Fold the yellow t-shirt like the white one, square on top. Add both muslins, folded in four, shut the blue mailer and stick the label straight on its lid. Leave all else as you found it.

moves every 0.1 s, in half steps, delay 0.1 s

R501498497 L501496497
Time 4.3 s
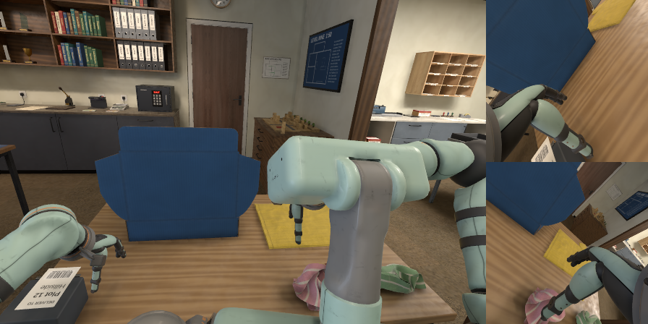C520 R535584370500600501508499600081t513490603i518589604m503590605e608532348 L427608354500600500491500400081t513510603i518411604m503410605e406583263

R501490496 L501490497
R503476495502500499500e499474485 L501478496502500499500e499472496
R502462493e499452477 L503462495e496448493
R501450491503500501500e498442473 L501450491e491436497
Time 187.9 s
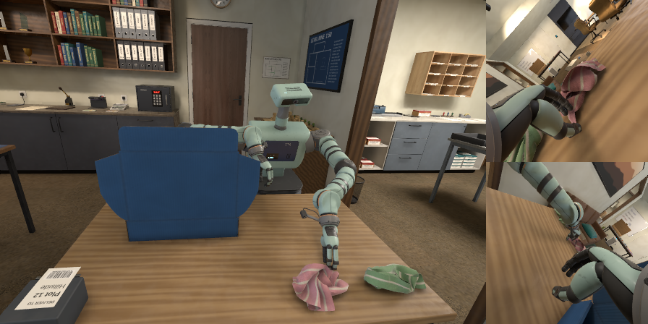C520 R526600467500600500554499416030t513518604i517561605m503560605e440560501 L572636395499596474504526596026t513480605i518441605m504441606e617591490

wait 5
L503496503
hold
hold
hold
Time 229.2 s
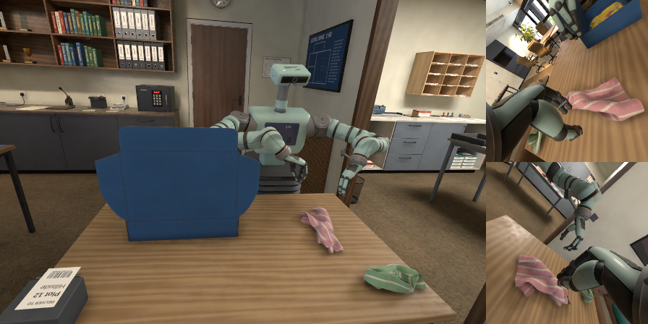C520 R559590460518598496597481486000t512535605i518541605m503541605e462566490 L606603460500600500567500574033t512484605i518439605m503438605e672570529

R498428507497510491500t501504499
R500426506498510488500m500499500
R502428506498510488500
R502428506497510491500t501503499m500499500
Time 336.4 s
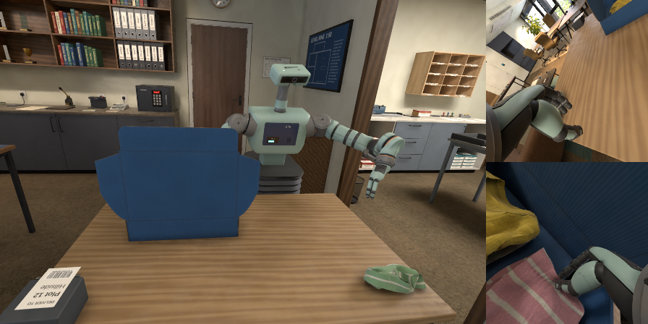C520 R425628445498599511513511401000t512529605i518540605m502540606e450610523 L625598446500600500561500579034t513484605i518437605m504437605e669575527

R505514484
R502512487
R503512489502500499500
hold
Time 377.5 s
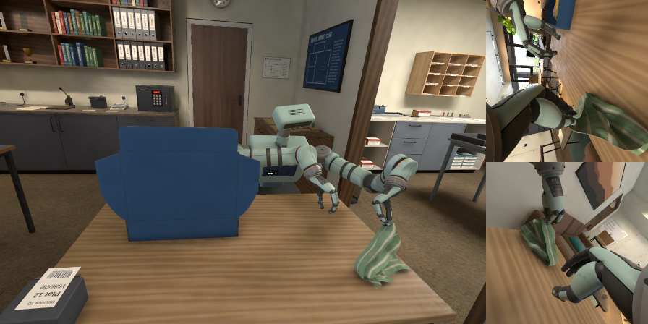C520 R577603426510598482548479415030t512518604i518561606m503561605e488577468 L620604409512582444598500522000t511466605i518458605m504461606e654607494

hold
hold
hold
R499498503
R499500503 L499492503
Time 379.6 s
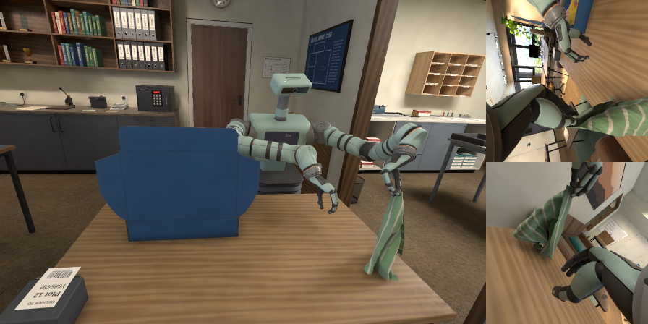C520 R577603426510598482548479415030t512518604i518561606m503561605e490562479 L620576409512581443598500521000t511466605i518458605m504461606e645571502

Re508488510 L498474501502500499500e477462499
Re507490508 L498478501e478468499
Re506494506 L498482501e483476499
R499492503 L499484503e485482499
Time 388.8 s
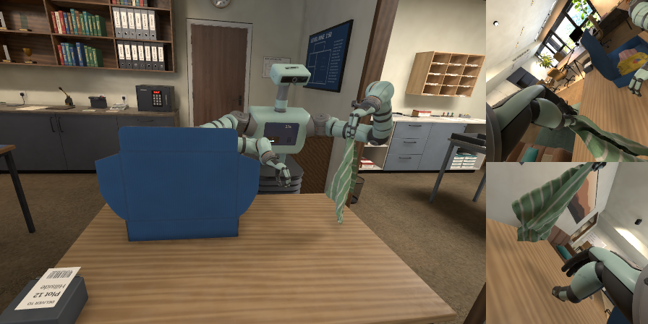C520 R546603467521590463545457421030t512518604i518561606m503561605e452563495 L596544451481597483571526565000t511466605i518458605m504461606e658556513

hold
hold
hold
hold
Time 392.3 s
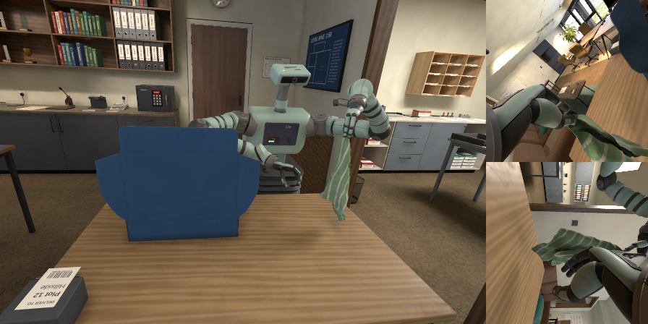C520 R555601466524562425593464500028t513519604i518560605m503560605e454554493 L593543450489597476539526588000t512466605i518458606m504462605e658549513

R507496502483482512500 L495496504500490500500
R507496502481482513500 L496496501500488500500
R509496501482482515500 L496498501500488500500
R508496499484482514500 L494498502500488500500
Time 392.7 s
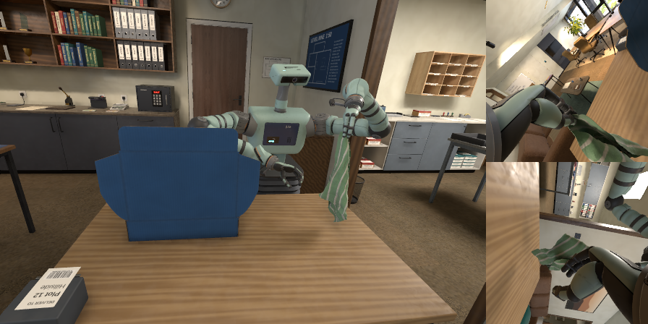C520 R557601466530553421595474519028t513519604i518560605m503560605e455552493 L592543450491597476531526591000t512466605i518458606m504462605e657547513

R506496500483482512500 L497496503500488500500
R507496502483480512500 L497496503500488500500
R507496502481480513500 L494496502500490500500
R508498499481482513500 L494496502500490500500
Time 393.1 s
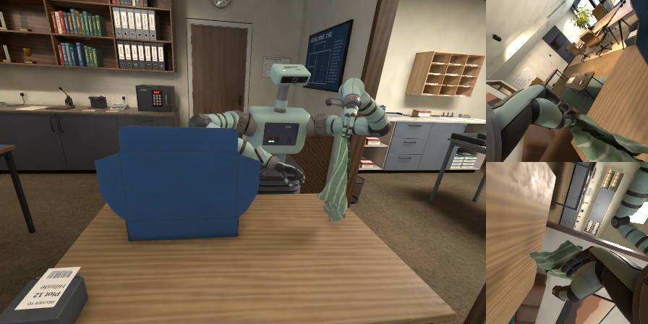C520 R559600465537546419593487535028t513519604i518560605m503560605e456549493 L591544450494597475523526594000t512466605i518458606m504462605e656545513

R508496499483482512500 L494498502500488500500
R507496502484482514500 L495498504500488500500
R506496500482482515500 L495496504500488500500
R508496499481480513500 L497496503500488500500
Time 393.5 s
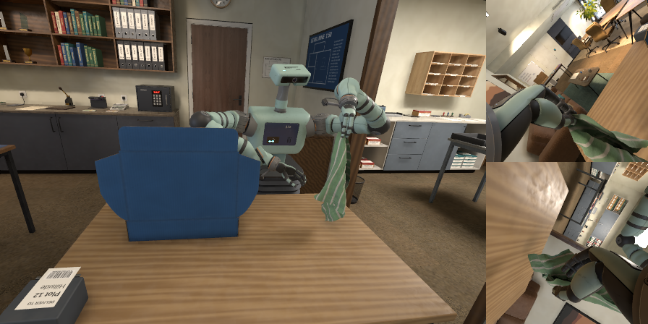C520 R561600465544538419588502548028t513519604i518560605m503560605e457546492 L590544450496597475515526596000t512466605i518458606m504462605e654543512

R508496499483482512500 L496496501498490501500
R506496500483482512500 L496498501500490500500
R507496502481482513500 L496498501500488500500
R509496501481482513500 L495496504500488500500
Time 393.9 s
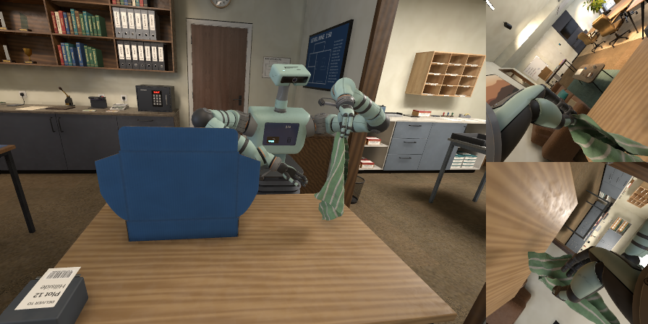C520 R563600465552532421579518559028t513519604i518560605m503560605e459543492 L589544450498597474507526596000t512465605i518458606m504462605e653540511

R508496499484480514500 L495496504500488500500
R506496500484480514500 L496496501500488500500
R506496500483484512500 L496496501500490500500e487500492
R504496501490490508500 L497498503
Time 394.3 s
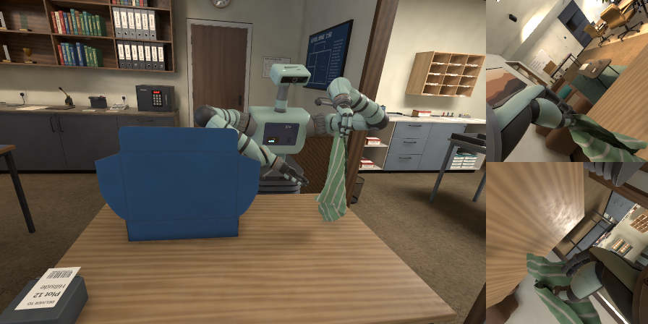C520 R565599464561527425567534566028t513519604i518560605m503560605e462539491 L588543450500597474498526597000t512465605i518458606m504462605e651538511

hold
hold
hold
hold
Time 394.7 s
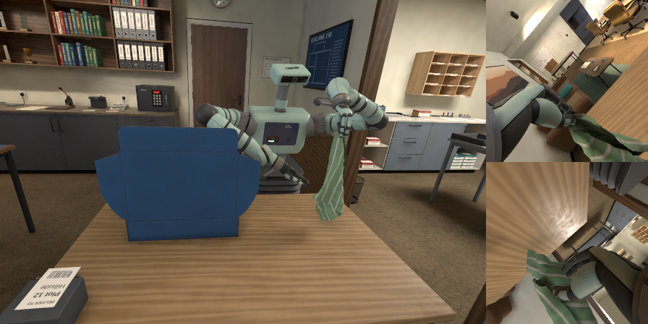C520 R565599464563526427563539568028t513519604i518560605m503560605e463538491 L588544450501597475496525597000t512465605i518458606m504462605e650538510

hold
L501498502
hold
hold
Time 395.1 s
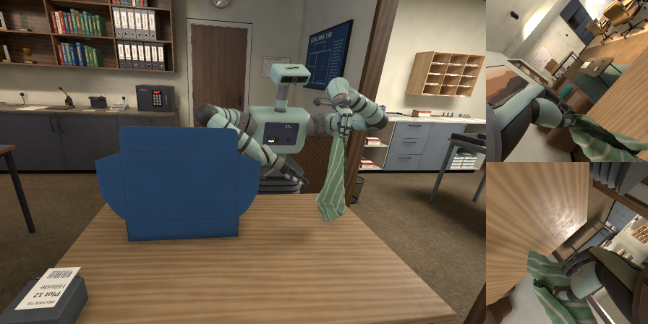C520 R565599464563526427563539568028t513519604i518560605m503560605e463538491 L588544450501597475496525597000t512465605i518458606m504462605e650538510

hold
hold
hold
hold
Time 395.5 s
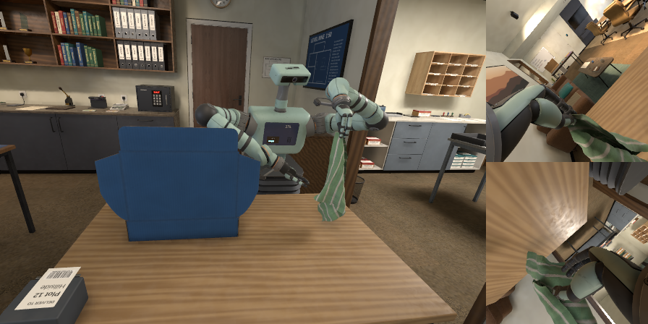C520 R565599464563526427563539568028t513519604i518560605m503560605e463538491 L588544450501597475496525597000t512465605i518458606m504462605e650538510

hold
hold
hold
hold
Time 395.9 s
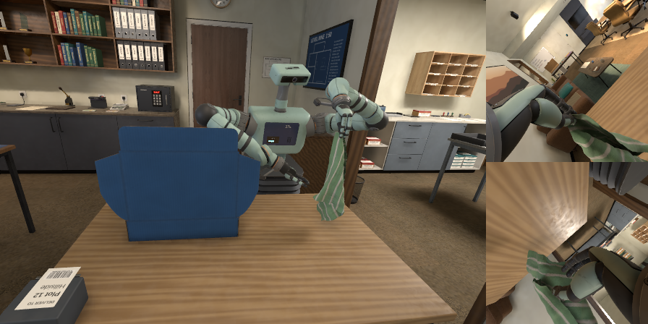C520 R565599464563526427563539568028t513519604i518560605m503560605e463538491 L588544450501597475496525597000t512465605i518458606m504462605e650538510

hold
hold
hold
hold
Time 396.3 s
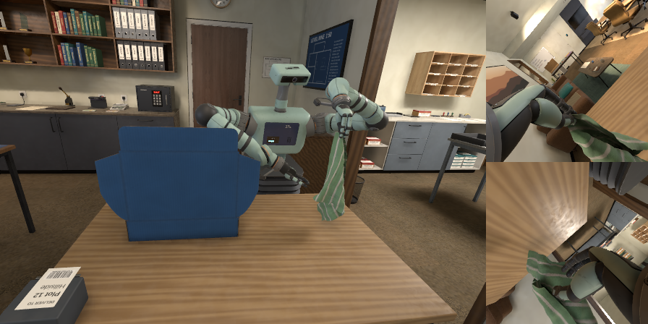C520 R565599464563526427563539568028t513519604i518560605m503560605e463538491 L588544450501597475496525597000t512465605i518458606m504462605e650538510

hold
hold
hold
hold
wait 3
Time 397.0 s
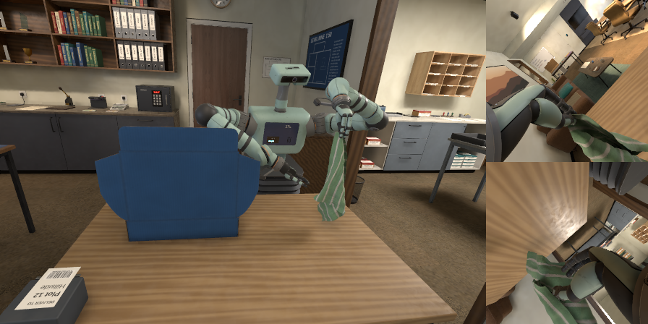C520 R565599464563526427563539568028t513519604i518560605m503560605e463538491 L588544450501597475496525597000t512465605i518458606m504462605e650538510

hold
hold
R510498492
R519502481
R522504476
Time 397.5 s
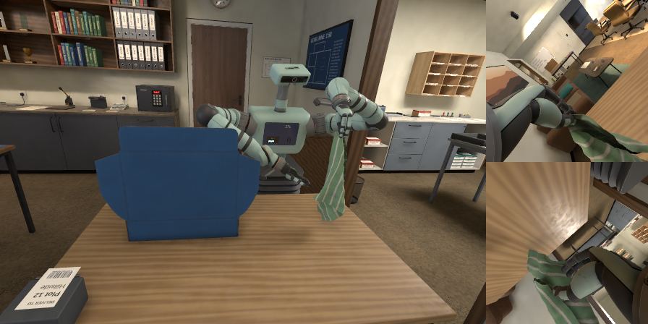C520 R567600462563526427563539568028t513519604i518560605m503560605e464538490 L588544450501597474496526597000t512465605i518458606m504462605e650538510

R520502477497500499500
R520502477
R520500477
R520502479
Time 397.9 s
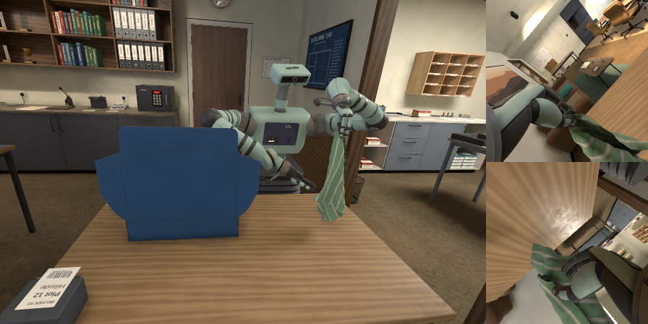C520 R571601456563525427563539567028t513519604i518560605m503560605e467542488 L588544450501597475496525597000t512465605i518458606m504462605e650538510

R520502477
R520502477
R518502479
R511500488
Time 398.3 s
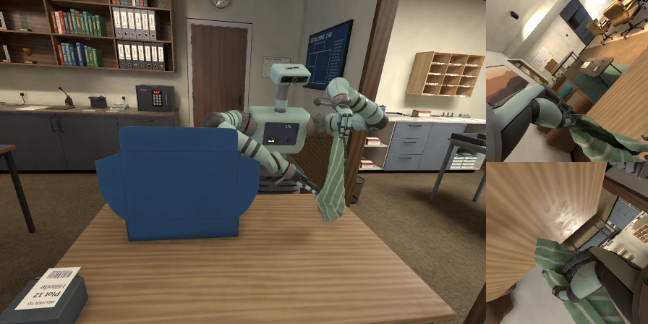C520 R576602451563525427563539568028t513519604i518560605m503560605e472546486 L588544450501597475496525597000t512465605i518458606m504462605e650538510

hold
hold
hold
hold
hold
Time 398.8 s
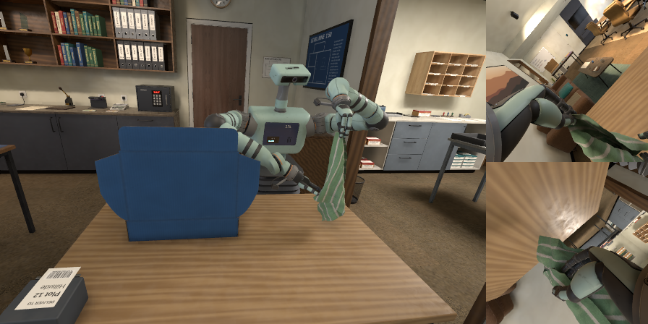C520 R577602450563525427563539567028t513519604i518560605m503560605e473547485 L588544450501597474496526597000t512465605i518458606m504462605e650538510

R502498499t500502500i500497500m500497500
R504498499t500504500i500494500m500495500
R504498499t500504500m500495500
Rt500504500i500494500m500494500
Rt500504500i500494500m500494500
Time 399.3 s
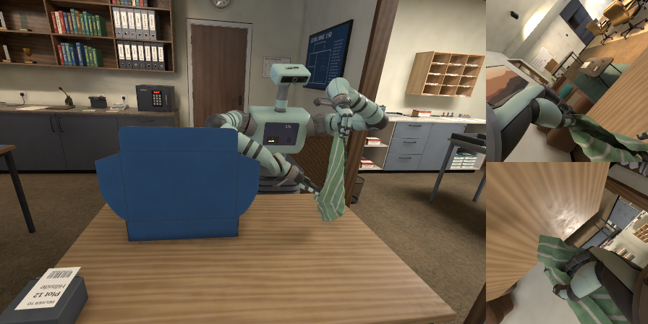C520 R577603449563525427563539567021t513522604i518555606m503556605e473547485 L588544450501597475496525597000t512465605i518458606m504462605e650538510

R501496502i500494500m500494500
Rt500504500i500494500m500494500
Rt500504500i500494500m500494500
Rt500504500i500494500m500494500
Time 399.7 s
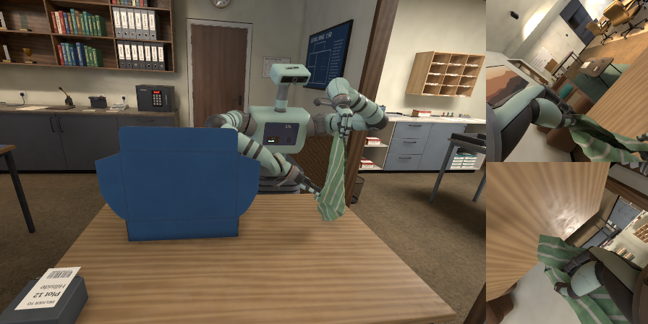C520 R577603449563525427563539567011t513526604i518549606m503549606e474548485 L588544450501597475496525597000t512465605i518458606m504462605e650538510

Rt500504500i500493499m500494499
Rt500504500i500493498m500494499
Rt500504500i500494498m500494500
Rt500505500
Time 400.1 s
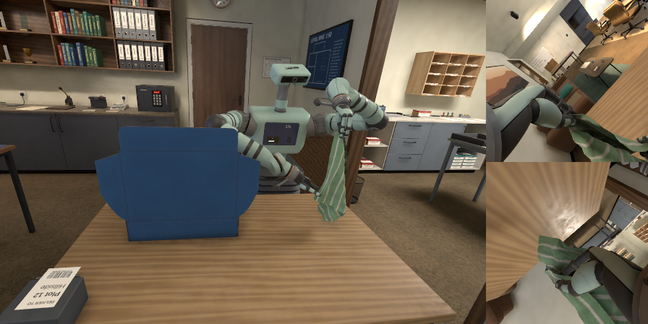C520 R578602449563525427563539567000t513530604i518542605m503542605e474548485 L588544450501597475496525597000t512465605i518458606m504462605e650538510

Rt500506500
Rt500507499
Rt501510497i499494498m501496498
Rt502518493i498489495m501493496
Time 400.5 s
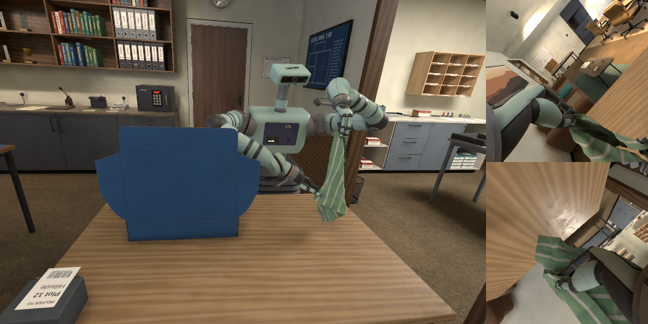C520 R577602449563525427563539567000t512531606i519542605m503540606e474548485 L588544450501597475496525597000t512465605i518458606m504462605e650538510

Rt503524490i497484493m501491495
hold
hold
hold
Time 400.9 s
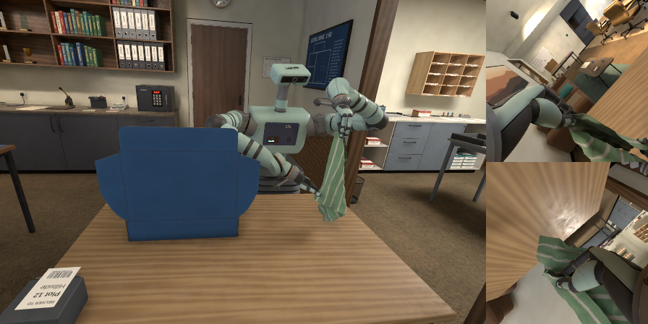C520 R577602449563525427563539567000t513532605i519541605m505538606e474548485 L588544450501597475496525597000t512465605i518458606m504462605e650538510

hold
hold
hold
hold
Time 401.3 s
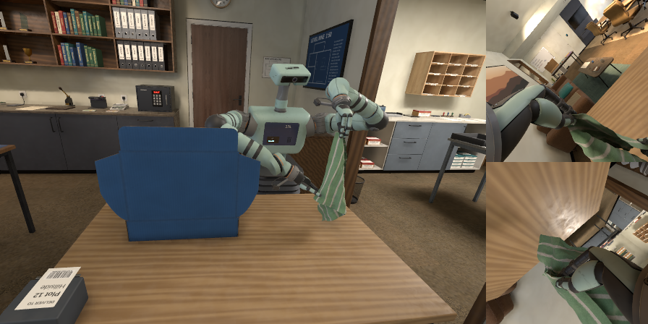C520 R577602449563525427563539567000t513532605i519541605m506538606e474548485 L588544450501597475496525597000t512465605i518458606m504462605e650538510

hold
hold
R499494515507506502500 L504500501500508500500
R496492527514510504500 L509504497500518500500
R497490530516512503500 L511506494502522499500
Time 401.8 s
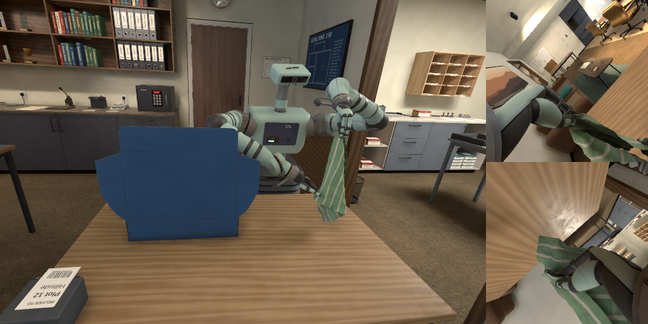C520 R577602450562526426564538567000t513532605i519541605m506538606e474545485 L588544449500597475498525597000t512465605i518458606m504462605e650539510

R497492530516514503500 L511508494502522499500
R497492530516514503500 L509508495502522499500
R497492530516512503500t502524490e523454507 L508506493502522499500
R496492531518512503500 L508506493502524499500
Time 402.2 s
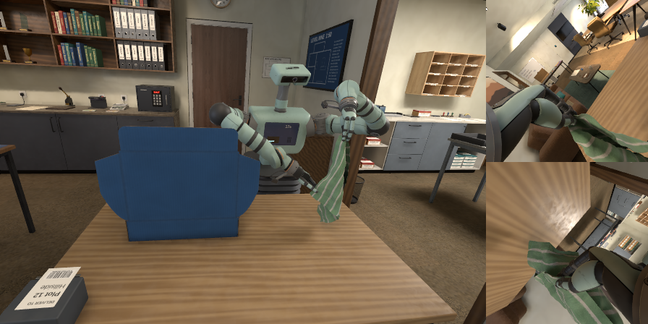C520 R576601456554537424570532564000t513532605i519541605m506538606e478535486 L591546448496597477514524596000t512465605i518458606m504462605e653545511

R495490529518512503500 L509506495502524499500
R495492529516512505500 L509506495499522498500
R496492531516514505500 L507506496501522497500
R497492530516514503500 L506506494502522499500
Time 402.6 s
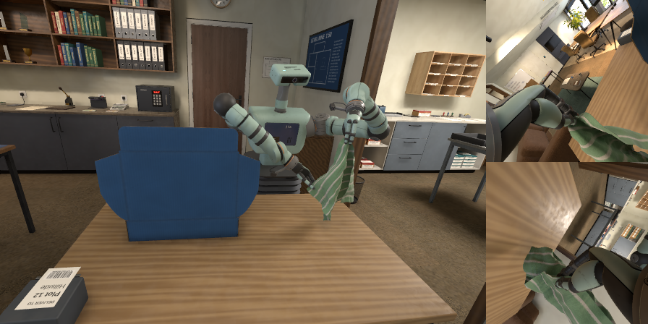C520 R575601462546548425575525561000t513532605i519541605m506537606e482526489 L593548446493597478531523592000t511465605i518458605m504462605e655550512

R497490530516512503500 L508508493502522499500
R504484532520512502500 L509512497502522499500
R511480534522512501500 L508512499500522500500
R516478535522512503500 L508512499500524500500
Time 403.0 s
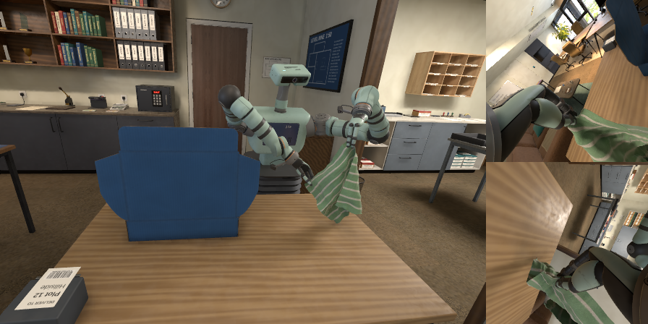C520 R575599468537558428580519556000t513532605i519541605m506537605e487518492 L594551444490598482547521586000t511465605i518458605m504462606e656554512

R516476535522512503500 L510514499501524497500
R516476537522510501500 L510514499501522497500
R516476535522510501500 L508514499502522499500
R515478533523512501500 L506514500502522499500
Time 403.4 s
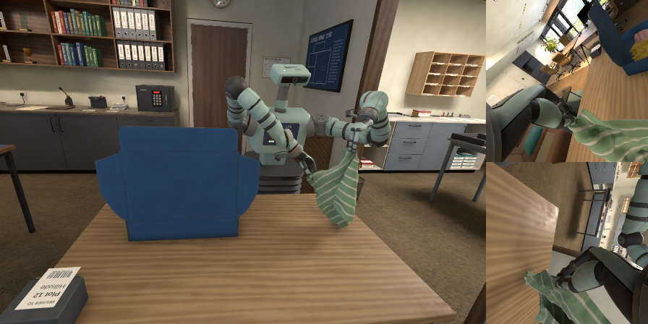C520 R578595476529570435585512551000t513532605i519541605m506537605e493510496 L597555444488598484562520576000t511465605i518458605m504461606e656558512

R513478534523512501500 L508514499501522497500
R514476535522510503500 L508514499501522497500
R514476535522510503500 L508512499499522498500
R516478535522512501500 L509512501499522498500
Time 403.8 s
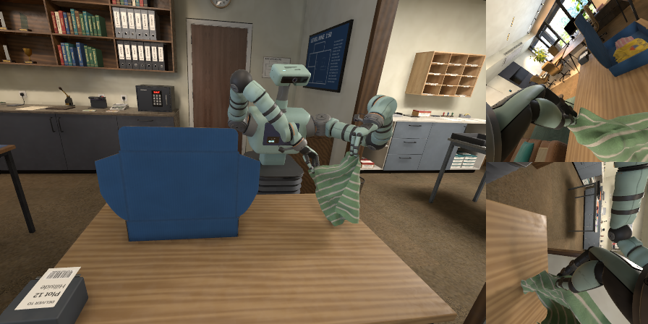C520 R581591484523581446589505545000t513532605i519541605m506537605e498503501 L599558443487598488574518565000t511465605i518459605m504461606e656561512

R515478533522512501500 L508514499502522499500
R517474526523510501500 L508512499504522499500
R521470518523506501500 L509512501504520499500
R524466515522506501500 L509510501504520501500
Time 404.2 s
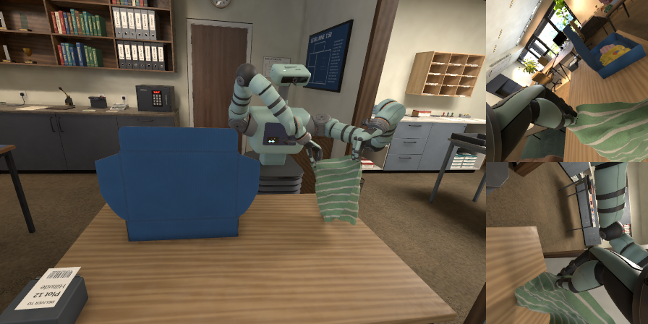C520 R585587490517590459593499537000t513532605i519541605m506537605e503498507 L601562443485599491584517551000t511465605i518459605m504461606e654563511

R524466515522506501500 L509510501504520501500
R522468516522506501500 L509510503504520499500
R522470516522506501500 L509510501506520498500
R522468516522506501500 L509510501506518498500
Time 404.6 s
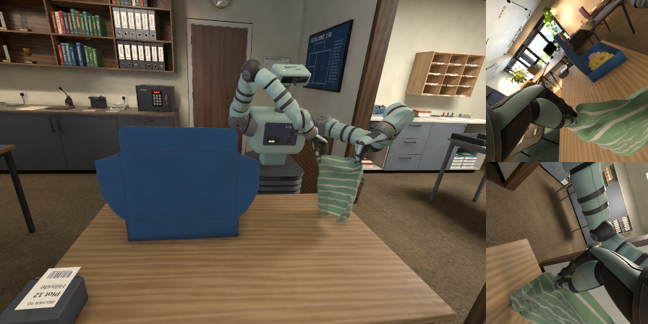C520 R590580494514595474594495533000t513532605i519541605m506537605e509493514 L604565443484599497591516539000t511465605i518459605m504461606e652563509

R522468516522506501500 L509510501504518499500
R522468516522506501500 L509510501504520501500
R522470516522506501500e518502504 L509510501504520501500
R523470518522506501500e513506496 L509510501504520499500
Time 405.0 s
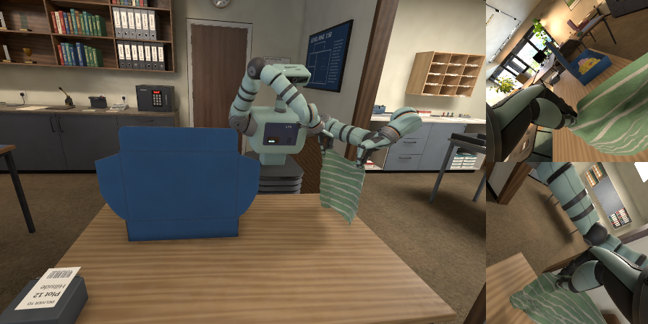C520 R596574497511599489596492527000t513532605i519541605m506537605e514491519 L606568443484599503596515525000t511465605i518459605m504461606e649562507

R520472515520504502500e510508492 L507510502504518499500
R511482509513502500500e506508494 L503504503504510499500
Re503504495
R497496505
